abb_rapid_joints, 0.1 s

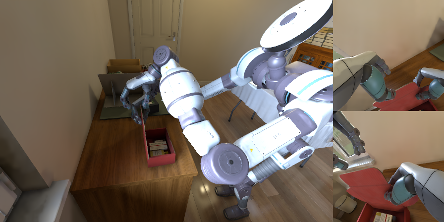R joints 63 31 -23 105 66 -65 49, 773 -62 173, -11 80 -58, 99 9 -7, 0, tips 21 48 153, 28 65 154, 6 66 154. L joints 104 22 -55 104 39 -106 62, 791 -2 324, 7 1 -100, -99 -9 -7, 52, tips 21 -22 153, 30 -94 154, 6 -94 154. Torso joints 401. Base. Camera 752 654 726, -13 -82 -56, -99 13 4
T_ROB_R: MoveAbsJ [63.1,31.1,-22.6,104.7,66.3,-64.5,48.6], vmax, fine, tool0;
T_ROB_R: g_MoveTo 0.0;
T_ROB_R: Set_thumb [21.3,47.6,152.6];
T_ROB_R: Set_index [27.5,64.6,154.3];
T_ROB_R: Set_middle [6.1,65.8,154.1];
T_ROB_L: MoveAbsJ [104.3,22.4,-55.4,103.7,38.8,-106.4,62.0], vmax, fine, tool0;
T_ROB_L: g_MoveTo 51.8;
T_ROB_L: Set_thumb [21.3,-21.9,153.1];
T_ROB_L: Set_index [29.9,-93.9,154.4];
T_ROB_L: Set_middle [6.2,-94.2,154.3];
Set_torso [400.6];
Set_base [0.0,0.0,0.0];

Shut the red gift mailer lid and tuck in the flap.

T_ROB_R: MoveAbsJ [63.1,31.1,-22.6,104.7,66.3,-64.6,48.6], vmax, fine, tool0;
T_ROB_R: Set_thumb [25.5,74.8,140.7];
T_ROB_R: Set_index [28.3,44.7,145.5];
T_ROB_R: Set_middle [6.1,55.0,149.3];
T_ROB_L: MoveAbsJ [104.3,21.5,-55.4,99.2,38.9,-104.1,59.7], vmax, fine, tool0;
T_ROB_L: g_MoveTo 52.2;
T_ROB_L: Set_thumb [21.7,-21.5,152.6];
T_ROB_L: Set_index [29.9,-94.0,154.4];
Set_base [0.0,0.1,0.0];
